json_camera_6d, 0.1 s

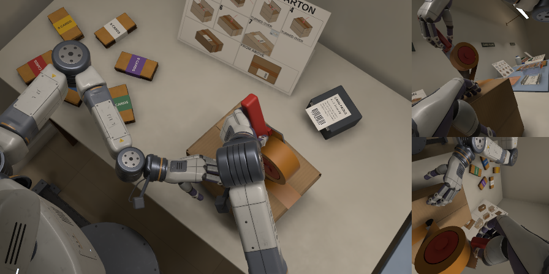R 112 -2 964, 66 -6 75, -68 -47 57, 17, tips 14 35 124, 21 66 125, 3 68 124, -13 67 122, -28 68 109. L 21 135 1139, 64 50 59, -77 39 51, 86, tips 15 3 125, 21 -98 125, 4 -98 126, -12 -100 121, -27 -97 106. Base. Camera 1317, 0 -33 -94
{"right": {"position": [0.112, -0.002, 0.964], "rotation": [-0.321, 0.879, 0.353, -0.675, -0.474, 0.565], "gripper": 0.017, "thumb": [0.014, 0.035, 0.124], "index": [0.021, 0.066, 0.125], "middle": [0.003, 0.068, 0.124], "ring": [-0.013, 0.067, 0.122], "little": [-0.028, 0.068, 0.109]}, "left": {"position": [0.021, 0.135, 1.139], "rotation": [-0.025, 0.777, -0.629, -0.767, 0.389, 0.510], "gripper": 0.086, "thumb": [0.015, 0.003, 0.125], "index": [0.021, -0.098, 0.125], "middle": [0.004, -0.098, 0.126], "ring": [-0.012, -0.100, 0.121], "little": [-0.027, -0.097, 0.106]}, "base": [0.000, 0.000, 0.000]}

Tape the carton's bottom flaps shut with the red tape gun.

{"right": {"position": [0.096, -0.019, 0.977], "rotation": [-0.336, 0.876, 0.346, -0.680, -0.480, 0.554], "gripper": 0.002, "thumb": [0.022, 0.066, 0.110], "index": [0.020, 0.056, 0.122], "middle": [0.004, 0.066, 0.123], "ring": [-0.013, 0.063, 0.121], "little": [-0.027, 0.066, 0.109]}, "left": {"position": [0.023, 0.137, 1.146], "rotation": [-0.022, 0.777, -0.629, -0.773, 0.386, 0.504], "gripper": 0.087, "thumb": [0.015, 0.003, 0.125], "index": [0.021, -0.098, 0.125], "middle": [0.004, -0.098, 0.126], "ring": [-0.013, -0.098, 0.122], "little": [-0.027, -0.099, 0.105]}, "base": [0.000, 0.000, 0.000]}
